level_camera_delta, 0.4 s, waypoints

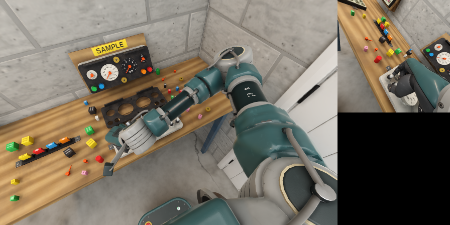R -180 538 212, -2 100 2, -86 -3 51, 14, tips 15 29 124, 14 72 127, 6 43 74, -10 41 66, -21 39 60. Base. Camera 600, 0 82 57, 100 0 0

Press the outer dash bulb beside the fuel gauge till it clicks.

R501510500498500497498t500500500i501495499m500500500r500500500l500500500 B500500500
